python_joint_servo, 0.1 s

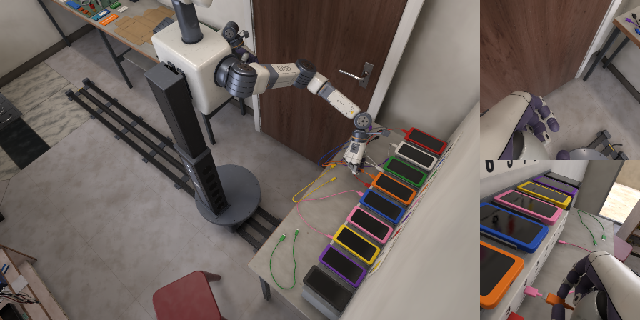R joints 64 3 104 77 -112 -58 114, 307 -661 921, 1 -38 -93, -99 -11 3, 2, tips 18 34 106, 18 57 109, 7 45 64, -10 42 57, -22 42 51. L joints 15 27 -27 126 52 -96 54, 365 64 1026, -51 -44 -74, -86 21 46, 14, tips 17 -26 106, 17 -67 108, 7 -43 74, -10 -40 66, -21 -39 60. Torso joints 848. Base. Camera -451 -867 2104, 31 45 -84, 72 -69 -10
right.servo_j([1.114, 0.050, 1.824, 1.343, -1.956, -1.009, 1.997])
right.gripper.move(0.002)
right.move_thumb(0.018, 0.034, 0.106)
right.move_index(0.018, 0.057, 0.109)
right.move_middle(0.007, 0.045, 0.064)
right.move_ring(-0.010, 0.042, 0.057)
right.move_little(-0.022, 0.042, 0.051)
left.servo_j([0.256, 0.475, -0.474, 2.202, 0.905, -1.677, 0.948])
left.gripper.move(0.014)
left.move_thumb(0.017, -0.026, 0.106)
left.move_index(0.017, -0.067, 0.108)
left.move_middle(0.007, -0.043, 0.074)
left.move_ring(-0.010, -0.040, 0.066)
left.move_little(-0.021, -0.039, 0.060)
torso.move(0.848)
base.move(0.000, 0.000, 0.000)

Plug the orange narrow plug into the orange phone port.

right.servo_j([1.114, 0.058, 1.821, 1.333, -1.957, -1.012, 1.998])
right.gripper.move(0.000)
right.move_thumb(0.018, 0.036, 0.105)
right.move_index(0.019, 0.052, 0.106)
right.move_ring(-0.010, 0.042, 0.058)
right.move_little(-0.021, 0.041, 0.052)
left.servo_j([0.256, 0.475, -0.473, 2.202, 0.906, -1.677, 0.948])
left.gripper.move(0.015)
left.move_thumb(0.017, -0.026, 0.107)
left.move_middle(0.007, -0.043, 0.075)
left.move_little(-0.021, -0.039, 0.059)
